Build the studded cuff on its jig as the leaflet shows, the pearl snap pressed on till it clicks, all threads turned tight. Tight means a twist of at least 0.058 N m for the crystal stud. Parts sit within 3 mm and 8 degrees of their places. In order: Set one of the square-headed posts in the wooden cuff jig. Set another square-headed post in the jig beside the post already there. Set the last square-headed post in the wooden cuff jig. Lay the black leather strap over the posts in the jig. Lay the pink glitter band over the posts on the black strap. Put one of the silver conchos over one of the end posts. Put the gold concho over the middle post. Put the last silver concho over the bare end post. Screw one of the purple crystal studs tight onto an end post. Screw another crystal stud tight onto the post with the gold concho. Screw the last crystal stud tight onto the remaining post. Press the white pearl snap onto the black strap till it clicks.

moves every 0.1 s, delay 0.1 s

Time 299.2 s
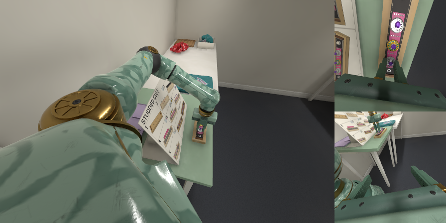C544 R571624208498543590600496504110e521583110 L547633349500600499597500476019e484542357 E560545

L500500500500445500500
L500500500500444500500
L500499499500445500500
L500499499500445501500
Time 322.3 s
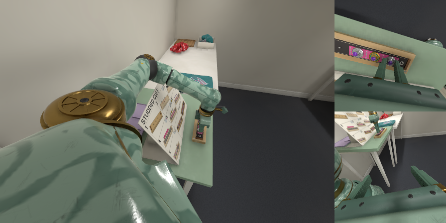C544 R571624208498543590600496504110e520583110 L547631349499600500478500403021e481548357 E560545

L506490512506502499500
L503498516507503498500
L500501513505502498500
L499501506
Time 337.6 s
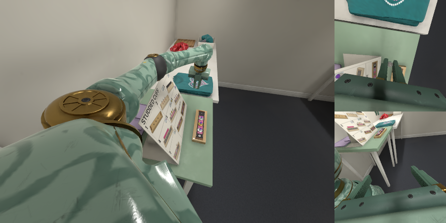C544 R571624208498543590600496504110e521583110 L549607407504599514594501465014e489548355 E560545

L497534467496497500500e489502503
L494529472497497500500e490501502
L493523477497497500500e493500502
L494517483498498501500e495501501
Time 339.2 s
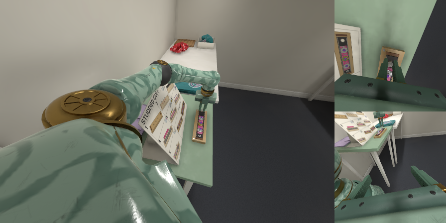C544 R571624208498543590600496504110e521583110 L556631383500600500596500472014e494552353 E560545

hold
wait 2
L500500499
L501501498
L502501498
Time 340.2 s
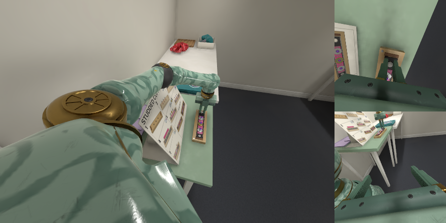C544 R571624208498543590600496504110e521583110 L557634382500600500596500472014e495554352 E560545

L500504500
L500503500
L500499500
L500498500
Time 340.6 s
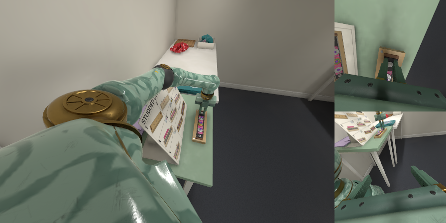C544 R571624208498543590600496504110e521583110 L557635382500600500596500472014e496555352 E560545

hold
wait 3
L500500501
L500503501
L500506501
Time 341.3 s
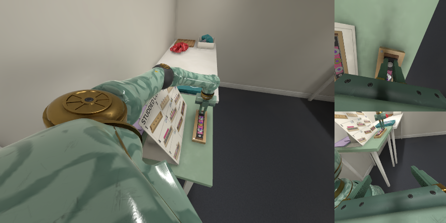C544 R571624208498543590600496504110e521583110 L557635382500600500596500472014e496555352 E560545

L500507501
L499508501
hold
L499508501
L499508501
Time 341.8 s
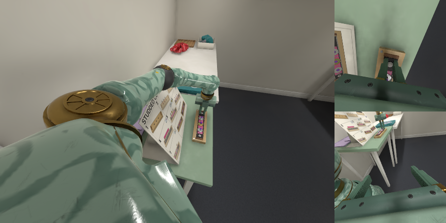C544 R571624208498542591600496504110e521583111 L557635383500600500596500472014e497556352 E560545

hold
hold
L499509501
L500510501
L500511501
L499512501
L499513501
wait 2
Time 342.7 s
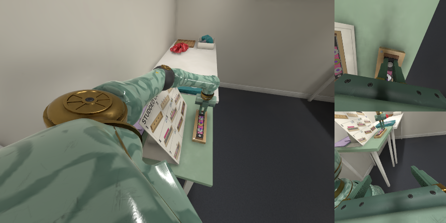C544 R571624208498542591600496504110e521583111 L557635383500600500596500472014e497556352 E560545

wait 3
L500505501
L500507501
hold
L499505501
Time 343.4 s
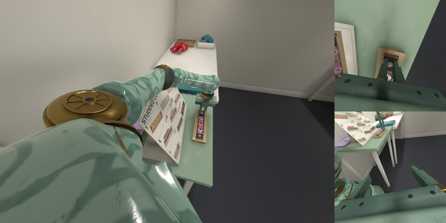C544 R571624208498542591600496504110e521583111 L557635383500600500596500472014e497556352 E560545

L499503501
L499502501
hold
hold
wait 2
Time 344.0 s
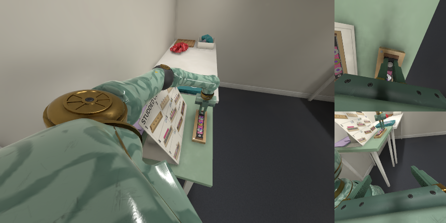C544 R571624208498543590600496504110e521583110 L557635382500600500596500472014e496555352 E560545

hold
L500501501
L499500501
L499499501
L500498501
hold
L500499501
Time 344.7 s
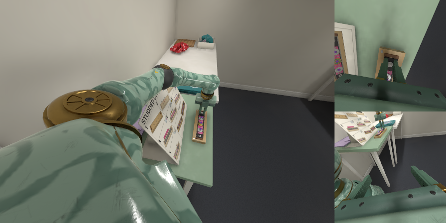C544 R571624208498543590600496504110e521583110 L557635382500600500596500472014e496555352 E560545

hold
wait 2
L500497501
L500494501
L500493500
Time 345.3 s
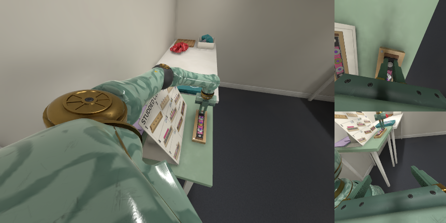C544 R571624208498543590600496504110e521583110 L557634383500600500596500472014e496555352 E560545

L500494499
hold
hold
L499499500
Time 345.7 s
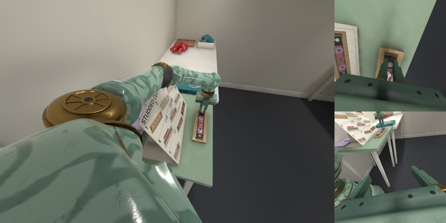C544 R571624208498543590600496504110e521583110 L557632382500600500596500472014e495554352 E560545

hold
hold
L500500500
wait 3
L500501499
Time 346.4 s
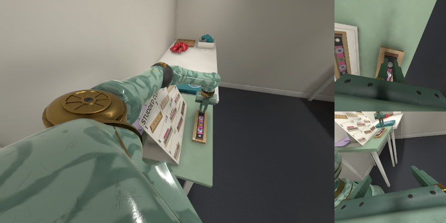C544 R571624208498543590600496504110e521583110 L557632382500600500596500472014e495554352 E560545

L500503499
L500504499
L500503500
L499503500
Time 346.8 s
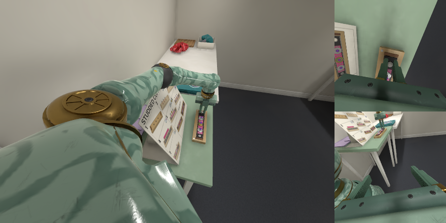C544 R571624208498543590600496504110e521583110 L557633382500600500596500472014e495554352 E560545

L499504499
L500504500
L500504500
hold
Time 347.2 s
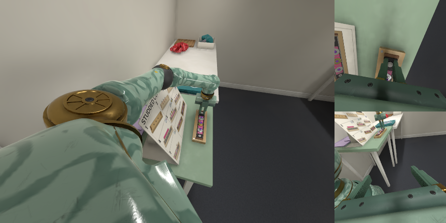C544 R571624208498543590600496504110e521583110 L557635382500600500596500472014e496555352 E560545

L500500500
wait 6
L500503500
L500505500
L500506500
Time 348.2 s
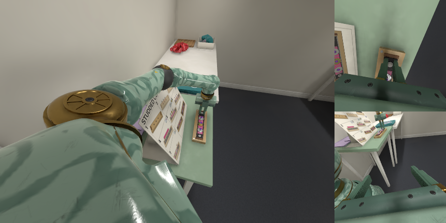C544 R571624208498542591600496504110e521583111 L557635382500600500596500472014e496556352 E560545

L500507500
L499508500
hold
hold
L500508500
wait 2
L500502501
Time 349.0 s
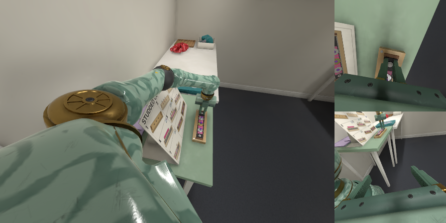C544 R571624208498542591600496504110e521583111 L557635383500600500596500472014e497556352 E560545

L500503500
L500502500
L500501500500500500510
L500500500500500500508
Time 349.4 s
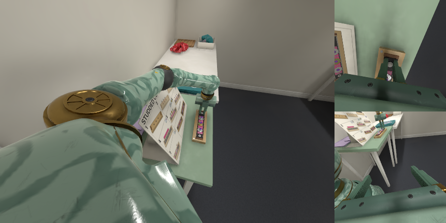C544 R571624208498543590600496504110e521583110 L557635382500600500596500472014e496556352 E560545

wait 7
L499501500
hold
hold
L499500501
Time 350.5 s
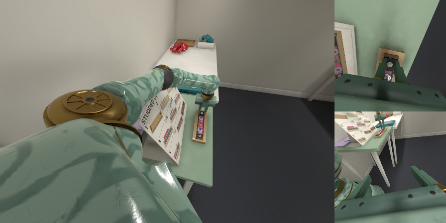C544 R571624208498543590600496504110e521583110 L557635382500600500596500472022e496556352 E560545

L499499501500500500478
L499499500
hold
hold
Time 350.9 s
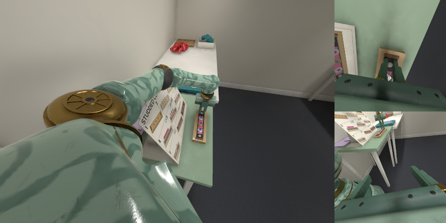C544 R571624208498543590600496504110e521583110 L557635382500600500596500472014e495556352 E560545

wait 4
L500498500
hold
hold
L499499499
hold
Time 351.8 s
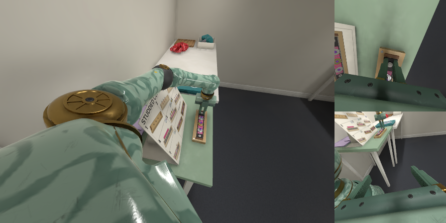C544 R571624208498543590600496504110e521583110 L557635382500600500596500472014e495555352 E560545

hold
L500498499
hold
L500498500
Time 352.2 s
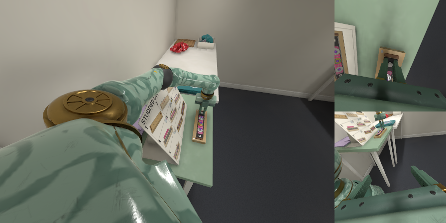C544 R571624208498543590600496504110e521583110 L557635382500600501596500472014e495555352 E560545

L499498500
hold
hold
hold
L500501499
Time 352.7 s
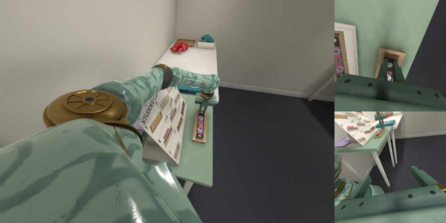C544 R571624208498543590600496504110e521583110 L557634382500600500596500472014e495555352 E560545

L500502499
hold
L499502500
hold
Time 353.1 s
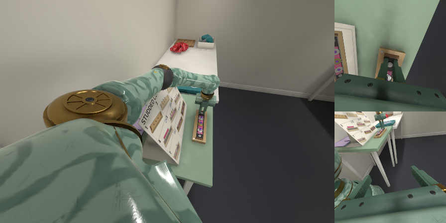C544 R571624208498543590600496504110e521583110 L557635382500600500596500472014e495555352 E560545

hold
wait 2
L500500499500500500510
L500500499500500500508
hold
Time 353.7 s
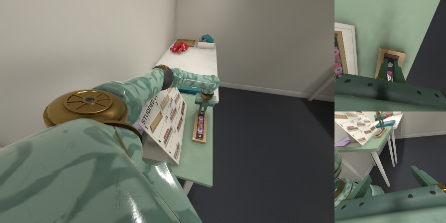C544 R571624208498543590600496504110e521583110 L557635382500600500596500472022e495556352 E560545

hold
L499497500
L499485500
L499471499500500499519
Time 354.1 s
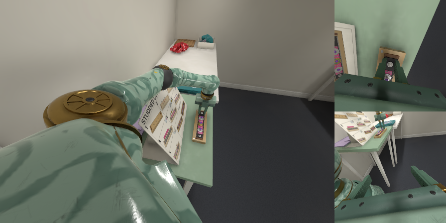C544 R571624208498543590600496504110e521583110 L556635382500600500596500472022e495556352 E560545

L497463496505500496500
L494461493510500493538
L491460491512500490500
L491461490513500489500
